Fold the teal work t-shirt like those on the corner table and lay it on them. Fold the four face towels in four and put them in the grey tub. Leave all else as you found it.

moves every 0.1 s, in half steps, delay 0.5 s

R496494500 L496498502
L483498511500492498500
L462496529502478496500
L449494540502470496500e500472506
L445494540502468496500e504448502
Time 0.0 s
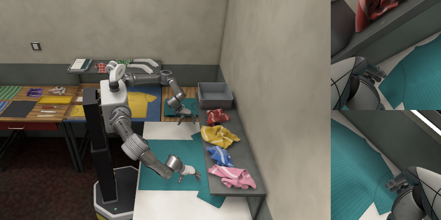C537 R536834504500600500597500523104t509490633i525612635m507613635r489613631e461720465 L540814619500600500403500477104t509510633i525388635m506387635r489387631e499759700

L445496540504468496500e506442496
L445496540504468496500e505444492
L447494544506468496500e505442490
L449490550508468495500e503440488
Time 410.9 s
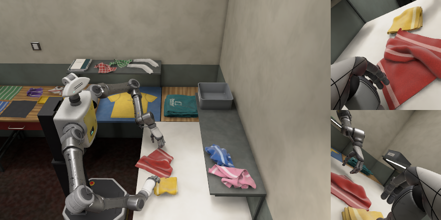C537 R479840499531578554540438568036t514525634i524577635m507577635r489577631e395763419 L481854602496600503429495570061t512487634i525410636m507410635r489410631e429779696

hold
hold
R496498502
hold
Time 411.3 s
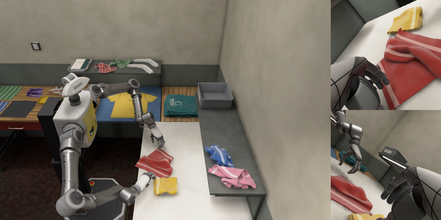C537 R473838503536579550546439564036t514525634i524577635m507577635r489577631e387766417 L481854602497600504429495570061t512487634i525410636m507410635r489410631e430779696

hold
R493498513500504500500t500499500i500501500m500501500r500502500
R487502521500508500500t499495500i500504500m500505500r500505500e476534500
R486506523498512500500t499492500i500508500m500508500r500508500e460558503
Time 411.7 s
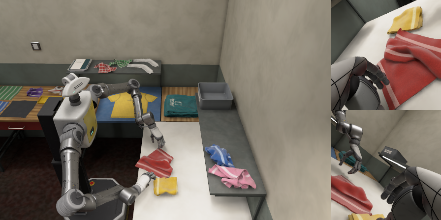C537 R473838503536579550546439564036t514525634i524577635m507577635r489577631e387766417 L481854602497600504429495570061t512487634i525410636m507410635r489410631e430779696

R478500532500506500500t499491500i500509500m500509500r500509500e464554505
R469494542504500500500e520488503
R472498534500510500500e572422501
R471506536496522502500e581428508
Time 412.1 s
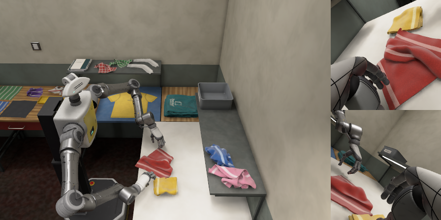C537 R473839505536579550547438563037t514524634i524578635m507578635r489578631e386767417 L482855602496600504429495570061t512487634i525410636m507410635r489410631e430779696

R458510551494526502500
R448510564494524502500
R448510564496522504500
R458508553498520504500
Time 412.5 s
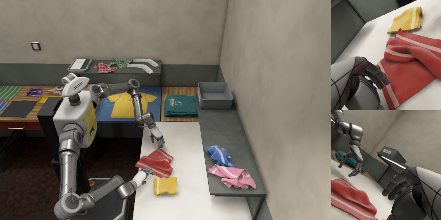C537 R468839512539578549549437560056t513515634i524587635m507587635r489588631e382773418 L481854602497600504429495570061t512487634i525410636m507410635r489410631e429779696

R465508545498516502500e515558519
R469508544498514500500e465598515
R467516548498514500500e441626522
R466526555500516500500e457626539
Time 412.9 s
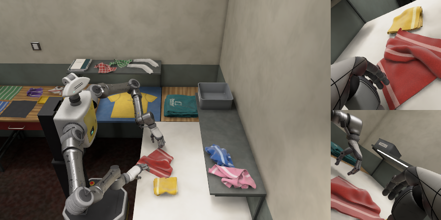C537 R460841523547580539561439551057t513514634i524588635m507588635r489588631e397766420 L481854602497600504429495570061t512487634i525410636m507410635r489410631e430779696

R466536563500516500500e478618556
R471542566500514498500e483612565
R471544566500514498500
R469542564500514500500
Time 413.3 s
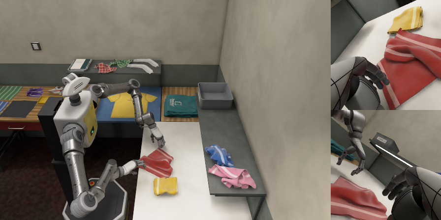C537 R453844533550581532568441543057t513514634i524588635m507588635r489588631e398781424 L482855602496600503429495570061t512487634i525410636m507410635r489410631e430779696

R467540565500514500500
R468540562500514500500
R477528542500510500500
R489510517
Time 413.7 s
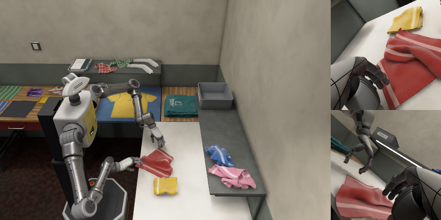C537 R447852546553581526573441536057t513514634i524588635m507588635r489588631e391807435 L481855603496600503429495570061t512487634i525410636m507410635r489410631e430779696

hold
hold
hold
hold
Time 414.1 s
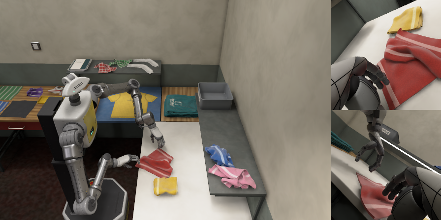C537 R440861560555581520576442528057t513514634i524588635m507588635r489588631e384827452 L481854603497600503429495570061t512487634i525410636m507410635r489410631e430779696

R500500498
hold
R500500498
hold
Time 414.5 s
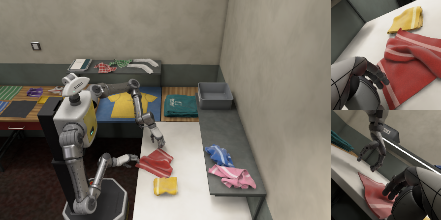C537 R440862561555581520576442527057t513514634i524588635m507588635r489588631e383829455 L481855603496600503429495570061t512487634i525410636m507410635r489410631e430779696

hold
R498498498
R498494498
R498488498e498490500 L498500500e504492496
R498484500e498484502 Le504490494
R498480500e500478502 Le500492494
R498474500e502474502 L498500498e497494492
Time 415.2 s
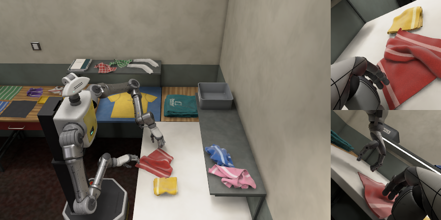C537 R440862560555581520576442527057t513514634i524588635m507588635r489588631e383829454 L481855603497600503429495570061t512487634i525410636m507410635r489410631e430779696

R498468500e502468500 Le497492492
R498464500e502464500 Le497490490
R498462498e502462500 Le495488490
R498460498e502460500 Le495488490
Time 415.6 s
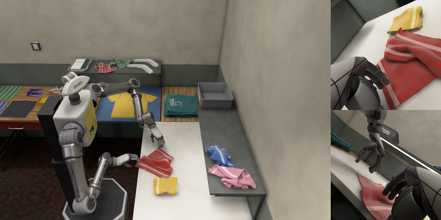C537 R440859560555581520576441527057t513514634i524588635m507588635r489588631e383827454 L481855603496600504429495570061t512487634i525410636m507410635r489410631e430778696

R498458500e502460500 L498500500e495488488
R498456500e504458502 Le495488488
R498456500e504458500 Le493488488
R500456498e502458500 Le493486488
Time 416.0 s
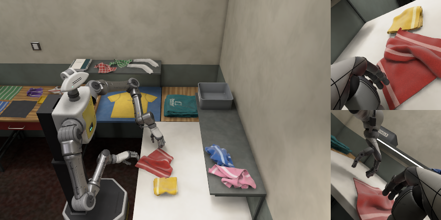C537 R440852560555581520576442527057t513514634i524588635m507588635r489588631e383821454 L482855603496600504429495570061t512487634i525410636m507410635r489410631e429776695

R500458498e502458500 Le495486488
R498460500e502460502 Le495486486
R498462500e502460502 Le493486486
R498466500e502462502 L498498500e493486486
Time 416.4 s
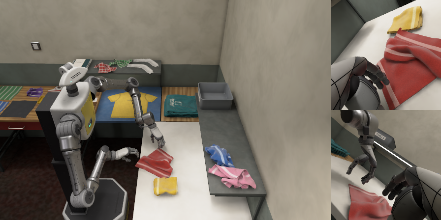C537 R440843560555581520576442527057t513514634i524588635m507588635r489588631e383812454 L482855602496600503429495570061t512487634i525410636m507410635r489410631e428773693

R498470500e502468500 Le495488488
R498474500e502476500 L498496500e497490490
R498480498e502482500 Le497494492
R498484498e502486500
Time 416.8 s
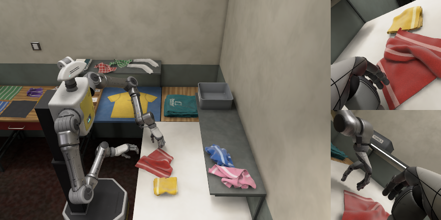C537 R440834560555581520576442527057t513514634i524588635m507588635r489588631e383803454 L482855603496600504429495570061t512487634i525410636m507410635r489410631e426770690

R498490500e504492500
Re504496502
hold
hold
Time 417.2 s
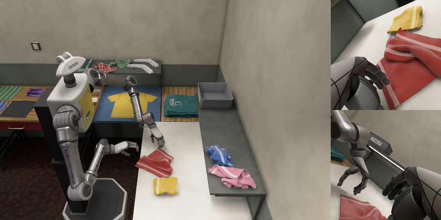C537 R440828560555581520576442527057t513514634i524588635m507588635r489588631e382796454 L482855603496600504429495570061t512487634i525410636m507410635r489410631e425767688

hold
R498496498500500498500
R502494500504500496500
R508490503508502493500
R514486505511502491500
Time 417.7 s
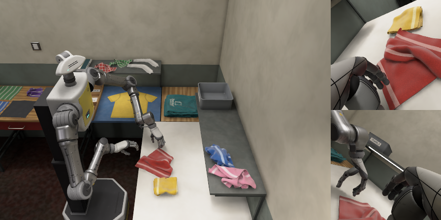C537 R441827560555581520576442527057t513514634i524588635m507588635r489588631e382794454 L482855603496600503429495570061t512487634i525410636m507410635r489410631e424766688

R519480507515502487500
R523474508519502483500e498504504
R523468510523500480500
R523462512526496478500
R521458515526494476500
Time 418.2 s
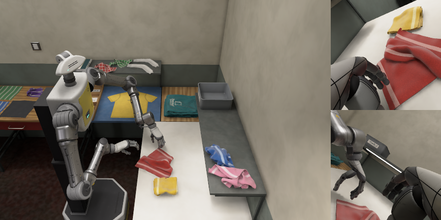C537 R442825561558578522575438524057t513514634i524588635m507588635r489588631e382794454 L482855603497600503429495570061t512487634i525410636m507410635r489410631e424766688

R517456517528490474500
R511454517528486472500e484508507
R505454520526482472500e481510509
R496456522524476472500e481510509
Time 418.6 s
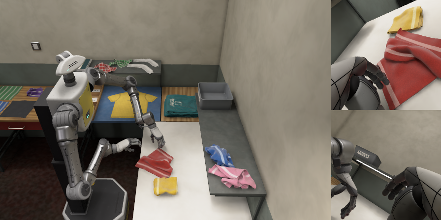C537 R448819563567566533566426514057t513514634i524588635m507588635r489588631e380795455 L482855603496600503429495570061t512487634i525410636m507410635r489410631e424767688

R486464527520470474500e479510510
R476472530515466479500e479510512
R468482530509464481500e479510512
R462496531501460486500e479510512
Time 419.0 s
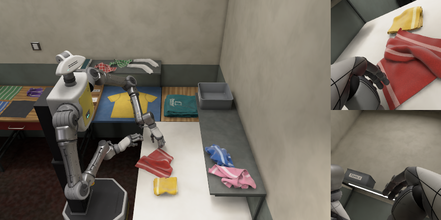C537 R452809568574544550549413503057t513514634i524588635m507588635r489588631e378796456 L482855603497600503429495570061t512487634i525410636m507410635r489410631e424766688

R458512531493460492500e479510512
R456526531486462499500e479510512
R456540527480464503500e481508511
R459556521473470510500e479508512
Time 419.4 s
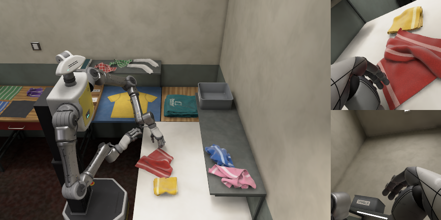C537 R448801575566525571534406501057t513514634i524588635m507588635r489588631e373798458 L482855603497600503429495570061t512487634i525410636m507410635r489410631e424766688

R465566515467478514500e479506512
R472574506463486517500e479506512
R480578497461494519500e479506512
R487580489461502521500e477506512
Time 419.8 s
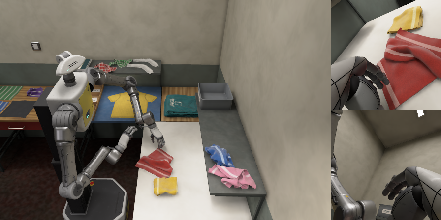C537 R439805582544528585527405517057t513514634i524588635m507588635r489588631e367801461 L482855603497600503429495570061t512487634i525410636m507410635r489410631e424767688

R495576480463512521500e477506512
R500572474465520519500e477506510
R506564468467526516500e479504510
R510556465471530512500e479504512
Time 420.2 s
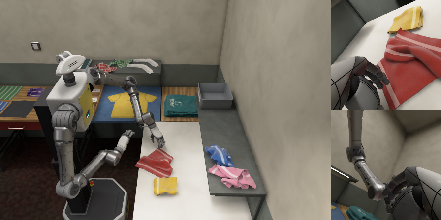C537 R432821585527554580533417544057t513514634i524588635m507588635r489588631e362802463 L482855603497600503429495570061t512487634i525410636m507410635r489410631e424766688

R511546463476532508500e479504512
R513536463480534503500e481504511
R512526465486536499500e483502511
R512520467490534495500e485502509
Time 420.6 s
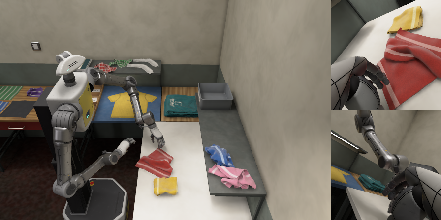C537 R431839579524577559551438560057t513514634i524588635m507588635r489588631e356804466 L481855603497600503429495570061t512487634i525410636m507410635r489410631e424767688

R510512469493530492500e485504509
R508506473495528492500e485502509
R506500477497526490500e489502509
R503496482499522488500e490502507
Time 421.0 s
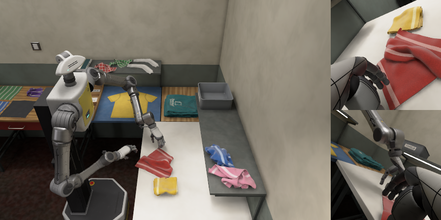C537 R434849571532587539568451554057t513514634i524588635m507588635r489588631e351804468 L482854603497600503429495570061t512487634i525410636m507410635r489410631e424766688

R501496484501516490500e490502505
R501496488501514490500e492500505
R501494490501510492500
R500494494502506494500
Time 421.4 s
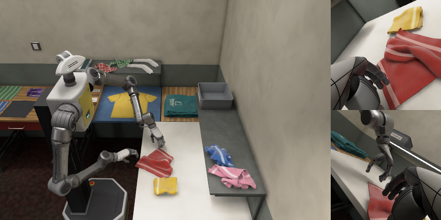C537 R437851564543586526577450540057t513514634i524588635m507588635r489588631e348805470 L482854603497600503429495570061t512487634i525410636m507410635r489410631e424766688

R498496496502504496500
R498498498
hold
hold
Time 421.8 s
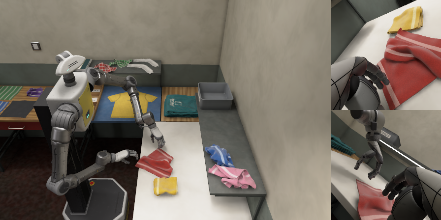C537 R438850561553582520577443530057t513514634i524588635m507588635r489588631e345805472 L482854603497600503429495570061t512487634i525410636m507410635r489410631e424766688

R498508500
R504546502
R510584505500502500500
R512586505
R512568505500500500500
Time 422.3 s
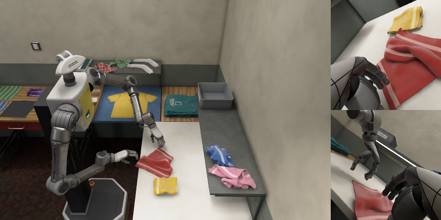C537 R438849560555581520576441527057t513514634i524588635m507588635r489588631e345805472 L482855603497600503429495570061t512487634i525410636m507410635r489410631e424766688

R508546503
R504528500
hold
R498502498
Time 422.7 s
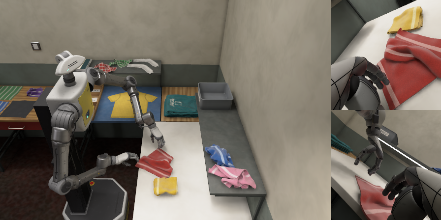C537 R440859560556581519576441527057t513514634i524588635m507588635r489588631e349806474 L481854603497600503429495570061t512487634i525410636m507410635r489410631e424766688

hold
hold
R500498500t501504500i500498500m500498500r500498500 L498502498
R502498502t501507500i500495500m500495500r500495500 L498506498
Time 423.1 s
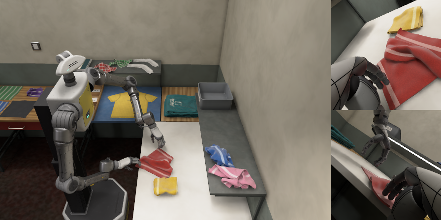C537 R442871561556581519576441527057t513514634i524588635m507588635r489588631e356808476 L482855603497600503429495570061t512487634i525410636m507410635r489410631e424766688

R502496502m500495500 L498506498
R502496502t501504500i500495500m500495500r500495500 L498506498
R502496500t501504500i500495500m500495500r500495500 L498506498500498500500
R502496500i500495500m500495500r500495500 L498506500
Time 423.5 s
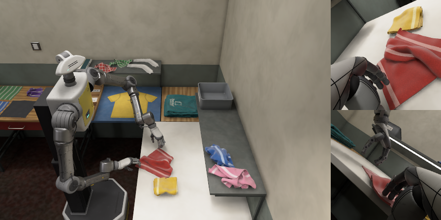C537 R442871561555581519576441527057t513514634i524588635m507588635r489588631e356808476 L482855603497600503429495570061t512487634i525410636m507410635r489410631e424766688

R502496500t501504500i500495500m500495500r500495500 L498506500
R504496502t501504500i500495500m500495500r500495500 L498508498
R504496502t501504500i500495500m500495500r500495500 L498508498
R502496500t501504500i500495500m500495500r500495500 L500506498
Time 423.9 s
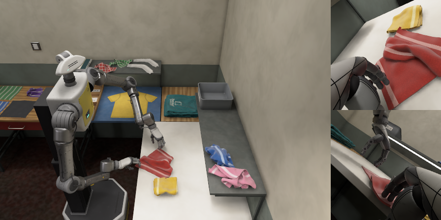C537 R443870562555581520576441527044t514521634i524582635m507582635r489582631e356808477 L482856602496600503428495570061t512487634i525410636m507410635r489410631e424767687

R502496500t501504500i500495500m500495500r500495500 L500504498
R502496500t501504500i500495500m500494500r500495500 L498506498
R502496502t501504500i500495500m500494500r500495500 L498506500500498500500
R502496502t501504500i500494500m500494500r500495500 L498506500
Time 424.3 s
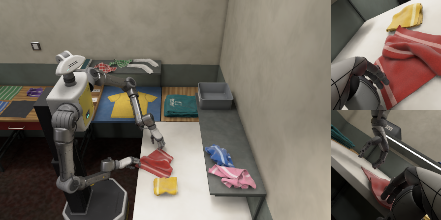C537 R444870562556581519576441527033t515526634i524576635m507576635r489575631e357808477 L481858602496600503428495569061t512487634i525410636m507410635r489410631e424769686

R502496502t501504500i500494500m500493499r500495500 L498506498
R502496502t501504500i500494500m500493499r500495500 L498508498
R502496500t501504500i500493499m500493499r500495500 L498510498
R502496500t501504500i500493499m500494499r500495500 L498512500
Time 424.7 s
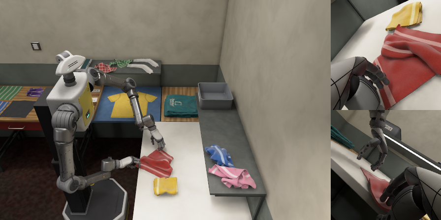C537 R445869562556581519576441527023t515531634i525570636m507571636r489569631e357808477 L481860602496600503428495569061t512487634i525410636m507410635r489410631e423770685

R502496502t501504500i500494499m500494499r500495500 L498512500
R502496502t501504500i500495500m500494500r500495500 L498510498
R502496502t501504500i500495500m500494500r500495500 L500508498
R502498502t501505500i500494500m499494500r500495500 L500504500
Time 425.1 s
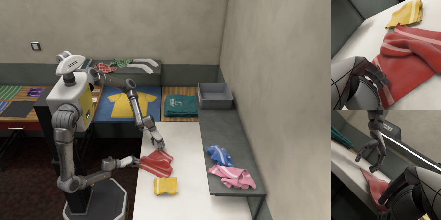C537 R446868563556581519576441527012t516536634i525564636m507565636r489563631e357808477 L482862602496600503427495569061t512487634i525410636m507410635r489410631e423771685

Rt501507500i500493499m499493499r500496500 L498502500
R500500500t501508499m500498498 L498502500
Rt502512496i498493497m500494497
Rt503524491i495486495m499490496
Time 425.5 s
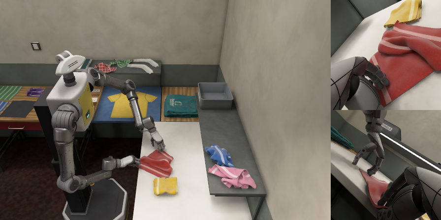C537 R446867563556581519576441527003t517539635i525558636m507560636r489556631e357808478 L481865602496600503427495569061t512487634i525410636m507410635r489410631e422773684

Rt504534484i494480491m499487494
Rt505537482i494479490m499487493
Rt505537482
Rt505536483
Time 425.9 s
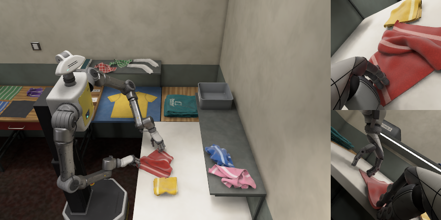C537 R447867563556581519576441527000t517540636i527555636m507558636r489552632e357809478 L481865602496600503427495569061t512487634i525410636m507410635r489410631e422774683

Rt505536483
R500500500t505536483 L494502500502498500500m499500501
R500494498t505536483 L484502503502492500500
R500488498t505536483 L472502506500488502500
R500486498t505536483 L467502508500486502500i500501499
R498484498t505536483 L466502506502486502500
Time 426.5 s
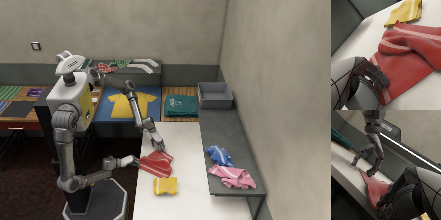C537 R447867563556581519576441527000t517541635i526554636m507557636r489552632e357809478 L482865602496600503427495569061t512487634i525410636m507410635r489410631e422774683

R498484496t505536483 L466502506502486500500m501501500
R500486496t505536483 L468502506502486500500
R502484498t505536483 L468502506500486502500i500500501
R502486496t505536483 L468502506500488502500
